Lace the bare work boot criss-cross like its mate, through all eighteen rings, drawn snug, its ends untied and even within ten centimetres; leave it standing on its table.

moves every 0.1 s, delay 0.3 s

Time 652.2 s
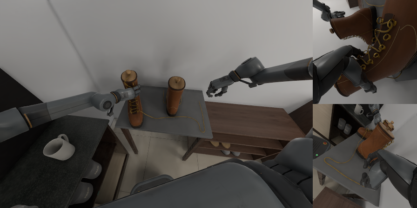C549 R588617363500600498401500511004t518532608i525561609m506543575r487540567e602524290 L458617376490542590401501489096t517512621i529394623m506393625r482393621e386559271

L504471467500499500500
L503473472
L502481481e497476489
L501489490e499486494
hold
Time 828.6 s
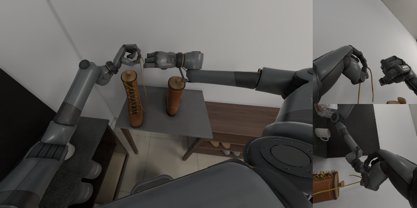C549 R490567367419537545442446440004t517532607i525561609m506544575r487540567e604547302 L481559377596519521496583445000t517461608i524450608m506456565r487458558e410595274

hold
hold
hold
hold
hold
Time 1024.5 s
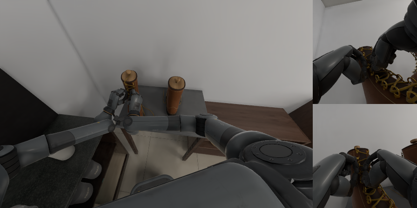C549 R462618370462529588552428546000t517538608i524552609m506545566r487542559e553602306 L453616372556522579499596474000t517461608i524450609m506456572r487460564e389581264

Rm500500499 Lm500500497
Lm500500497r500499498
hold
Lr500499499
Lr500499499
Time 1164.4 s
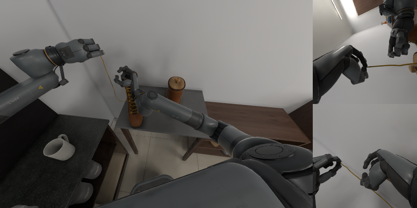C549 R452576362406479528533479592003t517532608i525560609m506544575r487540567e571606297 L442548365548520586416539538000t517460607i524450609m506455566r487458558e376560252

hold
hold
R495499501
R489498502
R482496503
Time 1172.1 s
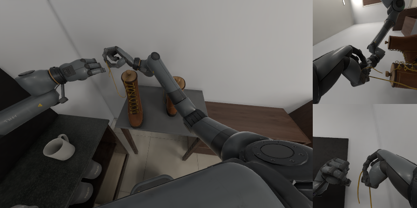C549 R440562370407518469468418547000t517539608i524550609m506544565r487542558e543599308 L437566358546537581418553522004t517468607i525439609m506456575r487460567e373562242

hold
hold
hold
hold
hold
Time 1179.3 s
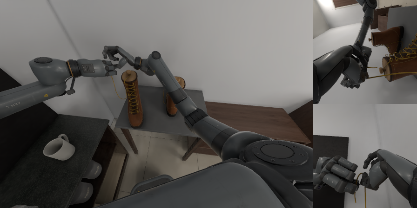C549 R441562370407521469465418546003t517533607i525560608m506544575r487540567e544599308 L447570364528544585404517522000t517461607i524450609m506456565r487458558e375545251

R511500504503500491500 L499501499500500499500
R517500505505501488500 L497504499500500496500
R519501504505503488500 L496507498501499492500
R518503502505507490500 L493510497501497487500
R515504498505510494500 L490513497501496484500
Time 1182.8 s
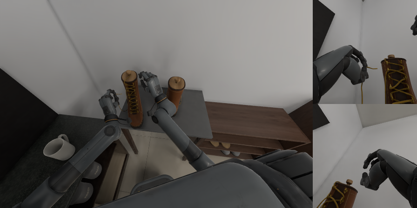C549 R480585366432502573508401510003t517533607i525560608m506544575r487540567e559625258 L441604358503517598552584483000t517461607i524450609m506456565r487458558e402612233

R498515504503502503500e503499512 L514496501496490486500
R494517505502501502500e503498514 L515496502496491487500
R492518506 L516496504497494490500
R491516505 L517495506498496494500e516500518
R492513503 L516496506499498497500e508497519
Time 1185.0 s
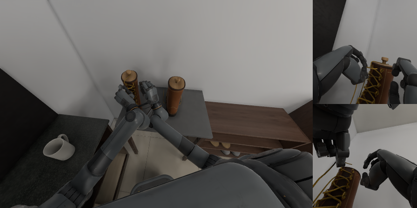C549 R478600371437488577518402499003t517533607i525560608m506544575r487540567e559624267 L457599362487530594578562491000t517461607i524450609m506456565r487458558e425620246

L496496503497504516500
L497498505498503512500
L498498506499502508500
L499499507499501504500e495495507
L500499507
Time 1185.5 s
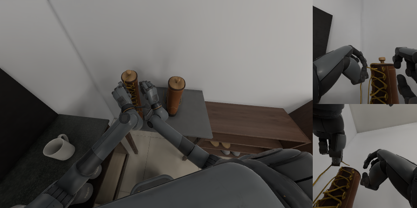C549 R478600371437488577518402499003t517533607i525560608m506544575r487540567e559624267 L455597363484531594554582482000t517461607i524450609m506456565r487458558e415616246

hold
L500500502
hold
hold
hold
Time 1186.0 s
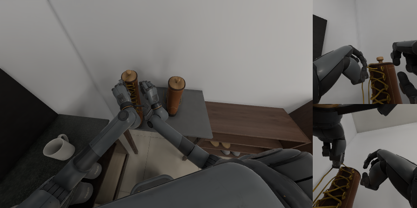C549 R478600371437488577518402499003t517533607i525560608m506544575r487540567e559624267 L454596366484531594548586480000t517461607i524450609m506456565r487458558e413614249

hold
L501500499501501503500
L501499499503502505500
L500498500505503508500
L500498501506504511500
L501498501506504511500
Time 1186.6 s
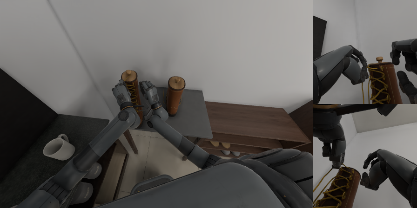C549 R478600371437488577518402499003t517533607i525560608m506544575r487540567e559624267 L454596367484530594545587480000t517461607i524450609m506456565r487458558e413614249

L501498502505503508500
L501498502503502504500
L501500501
hold
L500500500
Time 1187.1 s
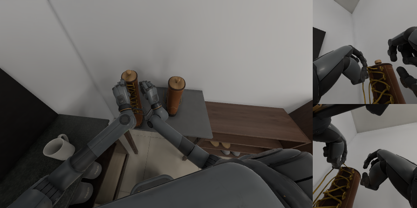C549 R478600371437488577518402499003t517533607i525560608m506544575r487540567e559624267 L455595368486518597529595487000t517461607i524450609m506456565r487458558e409611249

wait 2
R499501501502500502500 L501499501500498500500
R499503501503501505500 L502499501500495500500
R498504502505501508500e493497513 L503499502500493500500
R498505502506501510500e493495519 L504500502500492500500
R499504502505501508500e495495517 L504500502500494500500
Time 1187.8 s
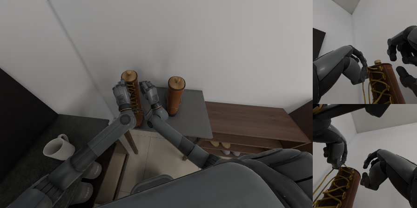C549 R478600371437486577519402498003t517533607i525560608m506544575r487540567e559624268 L455595368485517597529595488000t517461607i524450609m506456565r487458558e409611250

R500502501503501504500e497496511 L504500502500497500500
R500500500501501502500 L503500502
L504501502
R499500500500500500500 L505502502
L505502502
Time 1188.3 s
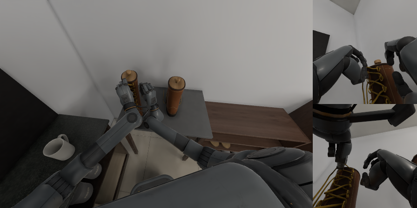C550 R478602372442471576532406489003t517533607i525560608m506544575r487540567e556622275 L456595369475517595530595491000t517461607i524450609m506456565r487458558e415613253

L506502502
L507502503
L506503503
L506503504
L505502503
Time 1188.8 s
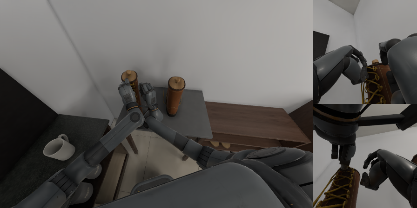C549 R478602372442471576533406489003t517533607i525560608m506544575r487540567e555622275 L459596370474517595530595491000t517461607i524450609m506456565r487458558e417614254

L503502502
hold
hold
hold
R498500500501500497500t500501500i500499500 L500500500
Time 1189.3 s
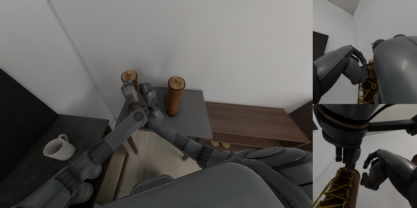C549 R478602372442471576533406489003t517533607i525560608m506544575r487540567e555622275 L462597372474517595530595491000t517461607i524450609m506456565r487458558e420614256

R495499500501501494500t501503499i500497499m500500498r500500498
R492498501501501491500t500501500i500499500m500501500r500501500
R489497502502501489500t500503499i500498499m500500498r500500499
R489496504502501491500t500499501i500501501m500500501r500500501
R491497506501501495500
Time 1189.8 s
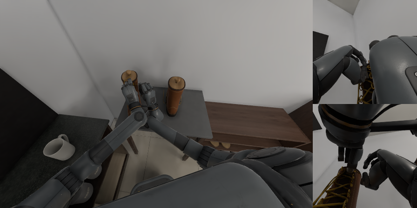C549 R476601372441474577527404488001t518534607i525559608m506544574r487540566e556622275 L462598372474517595530595491000t517461607i524450609m506456565r487458558e420614256

R493498506500500498500
R495499505
hold
R499499501
R500499500
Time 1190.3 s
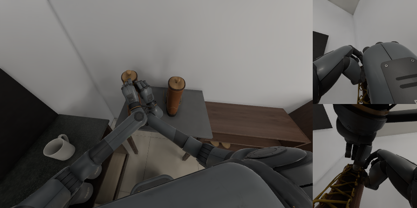C549 R471600375439479577516402486001t518534608i525559609m506544574r487540566e555621278 L462598372474517595530595491000t517461607i524450609m506456565r487458558e420614256

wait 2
Rt500503500i500497500
Rt500505500i500495500
hold
Rt500504500i500495500
Rt500504500i500495500
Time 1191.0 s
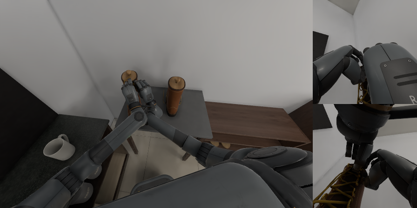C549 R471600375439479577516402486001t518534608i525559609m506544575r487540566e555620279 L462598372474517595530595491000t517461607i524450609m506456565r487458558e420614256

Ri500495500
Rt500505499i500494498
Rt500506499i500499499
Rt500503498i500496498
Rt500505496i499494496m500500497r500500497
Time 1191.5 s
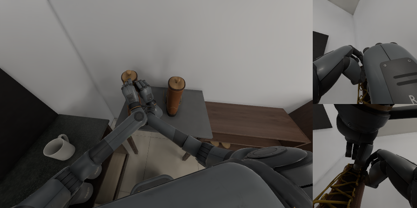C549 R471600375439479577516402486000t517540609i524553610m506544575r487540566e555620279 L462598372474517595530595491000t517461607i524450609m506456565r487458558e420614256

hold
Rm500500497r500500497
Rm500500497r500500497
Rm500500497r500500497
Rt501504498m500500497
Rm500500497r500500497
Rm500500497r500501498
Rm500500497r500501498
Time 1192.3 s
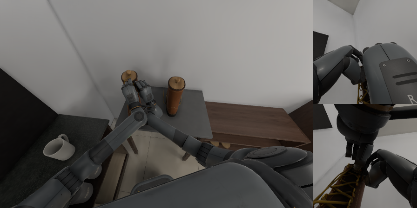C549 R471600375439479577516402486000t517541607i524551609m506544569r487540561e555620278 L462598372474517595530595491000t517461607i524450609m506456565r487458558e420614256

Rm500501498r500501499
Rr500501499
R501501500
R502501499
R503501499
R504501500
R504502501
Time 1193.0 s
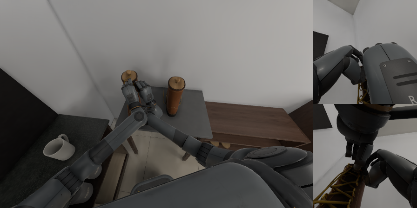C549 R471600375439479577516402486000t517541607i524551609m506545565r487542558e555620278 L462598372474517595530595491000t517461607i524451609m506456565r487458558e420614256

L499499500
hold
R503501500
hold
hold
R502501501
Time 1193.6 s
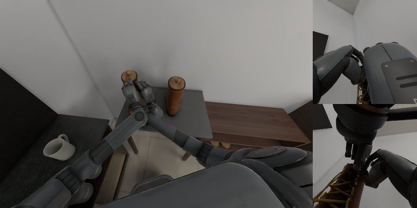C549 R472600375439479577516402486000t517541607i524551609m506545565r487542558e555620278 L462598372474517595530595491000t517461608i524451609m506456565r487458558e421614256

hold
L500500500
hold
hold
hold
L500500500
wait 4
Lt501497498i500502498m500500501r500500501
Lt500500499i500497499m500500505r500501504
Lt500503500i501492500m500500506r500502507
Lt500504500i501492500m500500506r500502507
Lt500504500i500493501m500500506r500501505
Lt500502500i500495501
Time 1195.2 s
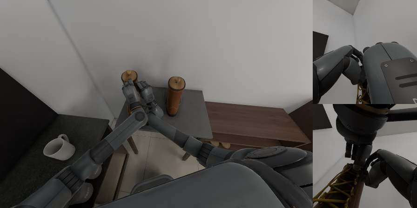C549 R472600375439479577516402486000t517541607i524551609m506545565r487542558e556621278 L463598372474517595530595491000t517461607i524450608m506456566r487458559e421614257

Li500496501
L498499499
L498499496
R501500500 L501499493t500501500
R503500499 L501499488t500502500
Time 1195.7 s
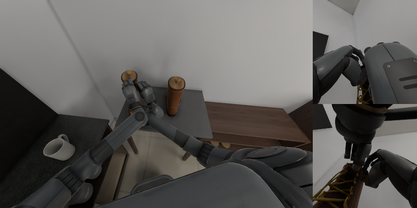C549 R473601375439479577516402486000t518541607i524551609m506545565r487542558e556620278 L463598372474517595530595491001t517466607i525441609m506456575r487460566e421614256

R507499498 L498501484
R511498498 L491504481t500501500i500501500
R515498499 L484507481
R515498499 L481509483
R513497500 L481509486
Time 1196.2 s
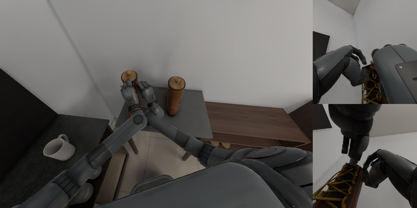C549 R474601375439479577516402486000t518541607i524551609m506545565r487542558e557621277 L462598367474517595530595491003t517467607i525439609m506456575r487460566e419615252

R509498500 L485507490e488498490
R504499500 L492504495e493498496
L497502498
R501500501
L500500500
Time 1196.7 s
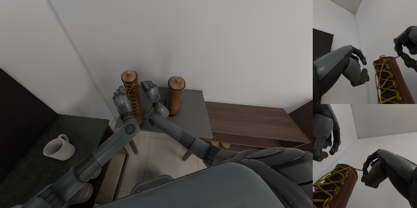C549 R481599374439479577516402486000t518541607i524551609m506545565r487542558e562621275 L453602359475517595530595491003t517468607i525440609m506456575r487460566e411615243

hold
hold
L499500501500501498500t500499500i500501500
L499501501499502496500
L498503502497505493500
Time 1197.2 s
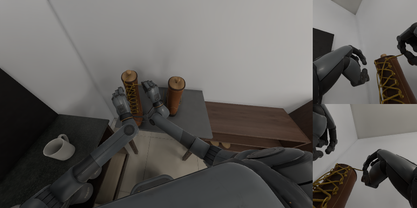C549 R481599374439479577516402486000t518541607i524551609m506545565r487542558e562621275 L452602358474517595530595491003t517468607i525440609m506456575r487460566e410615243

L497504503496507489500
L496505504495509487500
L496505504494510486500
L496506504494510485500
L496506505495510485500
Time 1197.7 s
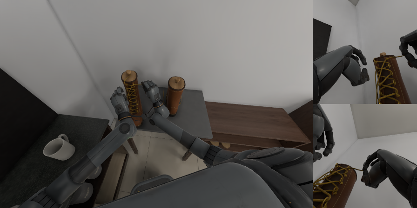C549 R481599374439479577516402486000t518541607i524551609m506545565r487542558e562621275 L451604359485524596542589484001t517467607i525441609m506456575r487460566e409615241

L495506505495511485500
L495506505494511485500
L495506505494510485500
L496506505494510486500
L496506505494511486500
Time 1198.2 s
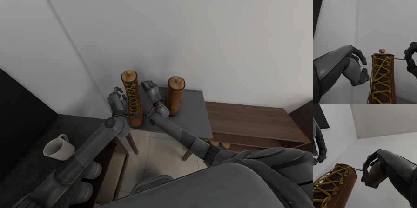C549 R481599374439479577516402486000t518541607i524551609m506545565r487542558e562621275 L450608362513535593559572465001t517467607i525441609m506456575r487460566e403612238

L495506505495510485500
L495507505495510485500
L496508505494510486500
L496506505495509488500
L497504504497506491500
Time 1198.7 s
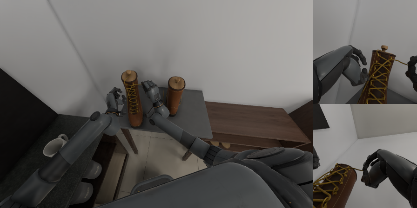C549 R481599374439479577516402486000t518541607i524551609m506545565r487542558e562621275 L449611365540537584568549446001t517467607i525441609m506456575r487460566e397607237

L499503502498504495500
L499501500
hold
hold
hold
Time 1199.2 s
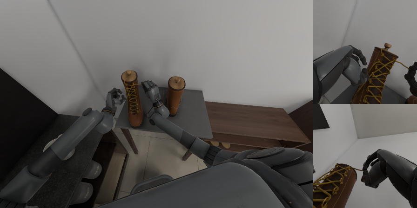C549 R481599374439479577516402486000t518541607i524551609m506545565r487542558e562621275 L448614366556534576568534435001t517467607i525441609m506456575r487460566e392602238

L501500501499501497500
L501501501499501494500
L500502502499502490500e499497502
L500503503499504486500e496494504
L501504504498505484500e496494505
L503505504498504485500e498497506
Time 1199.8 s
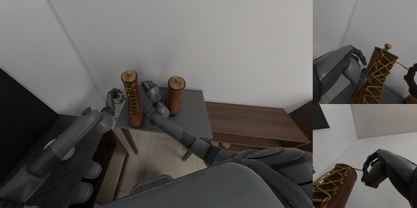C549 R481599374439479577516402486000t518541607i524551609m506545565r487542558e562621275 L448614367558533575568530434001t517467607i525441609m506456575r487460566e391602239

L504503505499503489500e500498507
L505503506499502493500e502499508
L505502505499501496500e501498507
L504500503e500498506
Le499498503
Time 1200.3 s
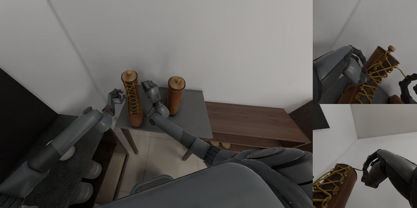C549 R481599374439479577516402486000t518541607i524551609m506545565r487542558e562621275 L450615369570518569569511428001t517467607i525441609m506456575r487460566e390600241

hold
L500500500
hold
hold
L501500501
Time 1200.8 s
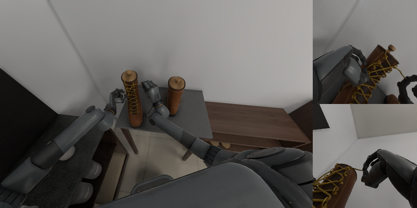C549 R481599374439479577516402486000t518541607i524551609m506545565r487542558e562621275 L451616370571516569568507427001t517467607i525441609m506456575r487460566e391599244

L502500502e499497504
L502500502e498495505
L501500502e498496505
L502501502e500498504
L502501502
L502501502
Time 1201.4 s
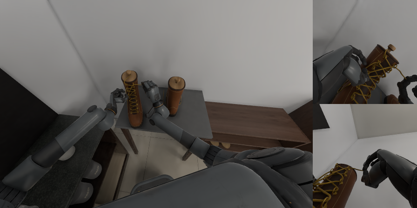C549 R481599374439479577516402486000t518541607i524551609m506545565r487542558e562621275 L452616371571516569568508428001t517467607i525441609m506456575r487460566e390598245

hold
L502500501
L502500501
L502500501t500501501
hold
L500500500
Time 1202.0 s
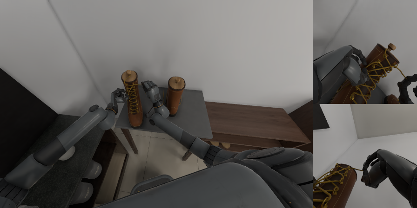C549 R481600374439479577516402486000t518541607i524551609m506545565r487542558e562621275 L453617372571516569568508428001t517466607i525441609m506456575r487460566e391598247

hold
L501500500
hold
hold
Lt501502501
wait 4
L502500501t500500501i500502500
Lt500496500i500505500
L501499500
Lt499496500i499505500
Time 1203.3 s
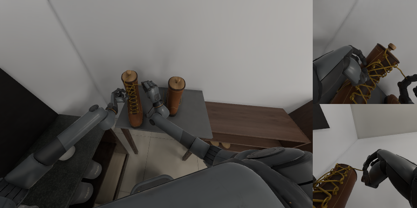C549 R482599374439479577516402486000t518541607i524551609m506545565r487542558e562621275 L453617372571516569568508427001t518466607i525441609m506456575r487460566e391598247

Lt500497501i500505500
L501500501t500497500i500505499
Lt500496500i499505499
Lt500495500i499505498
Lt500500499i500501499
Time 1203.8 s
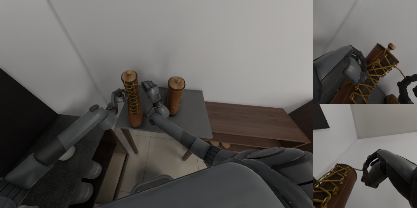C549 R481599374439479577516402486000t518541607i524551609m506545565r487542558e562621275 L453616372571516569568508427000t517462608i524447610m506456575r487460566e391598247

Lt501497498i500504497m500500499r500500499
Lt501495497i499506496m500500497r500500497
hold
Lm500500497r500500497
Lm500500497r500500497
Lm500500497r500500497
Lm500500497r500500497
Lm500500497r500499498
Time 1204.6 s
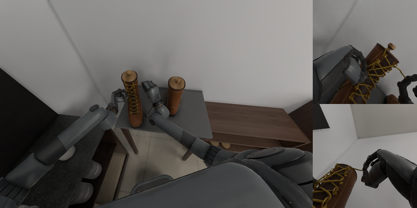C549 R481599374439479577516402486000t518541607i524551609m506545565r487542558e562621275 L453617372571516569568508427000t517461608i524449609m506456572r487460563e391598247

Lm500500497r500499498
L500500500m500500497
L499500499m500499498r500499499
L498499497r500499499
L497499496
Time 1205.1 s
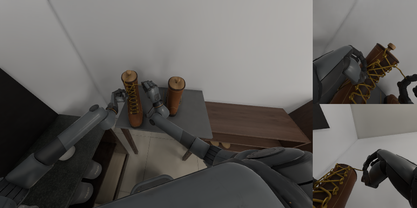C549 R481599374439479577516402486000t518541607i524551609m506545565r487542558e562621275 L453617372571516569568508427000t517461608i524449609m506456567r487459559e391598247

L496499497
L497499498
hold
hold
L501499497
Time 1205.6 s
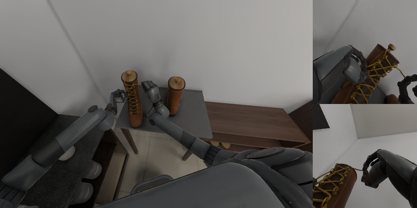C549 R481599374439479577516402486000t518541607i524551609m506545565r487542558e562621275 L452616371571516569568508428000t517461608i524449609m506455565r487458558e390597246

L503497493
R500499499 L505494489
R501499498 L507493485
R503497495 L508493485
R505493490 L507494487
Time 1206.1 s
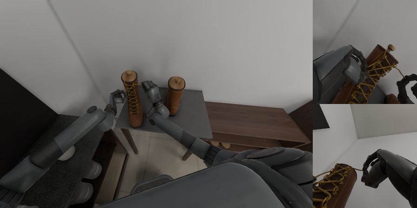C549 R481600374439479577516402486000t518541607i524551609m506545565r487542558e562621275 L452616369571516569568508428000t517461608i524449609m506455565r487458558e389597244

R508488485501500499500 L505496491
R510483481502500498500 L502498495
R512478477503499497500
R513473474504499496500
R513468474506499495500
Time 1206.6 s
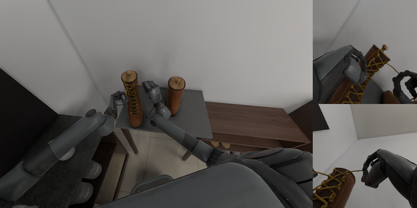C549 R483596370439479576515402486000t518541607i524551609m506545565r487542558e565621271 L455613362571516569569507428000t517461608i524449609m506455565r487458558e387596241

R513465476507498493500
R512462479509498492500
R510460483510498491500
R508459487511497489500
R506457491512497488500
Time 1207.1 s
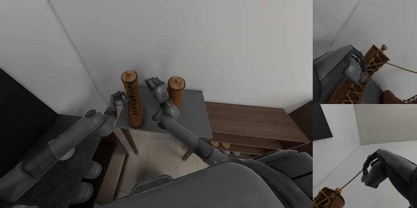C549 R490581357435479573506403478000t518541607i524551609m506545565r487542558e577620262 L455612362571516569568508427000t517461608i524449609m506455565r487458558e387596241

R504457496512497487500
R502458500512497487500
R501459504513497487500e525463537
R499461508513497487500
R497464512513497487500
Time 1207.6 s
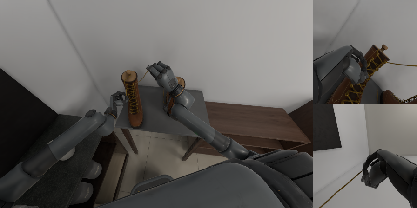C549 R493558350427480566487410458000t518541607i524551609m506545565r487542558e591611270 L455612362571516569568508427000t517461608i524449609m506455565r487458558e387596241

R495465515513496487500
R493466519512496487500
R492468521512497487500
R492471522512498487500
R492474521511498488500
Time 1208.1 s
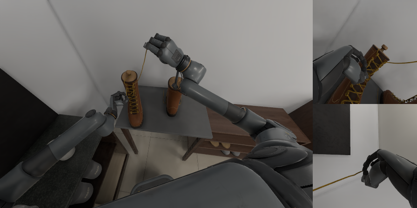C549 R491538355419485556470429437000t518541607i524551609m506545565r487542558e602587290 L455612362571516569568508428000t517461608i524449609m506455565r487458558e387596240

R494481516508498491500
R496488511505499495500
R499494505502500498500
R500498501
hold
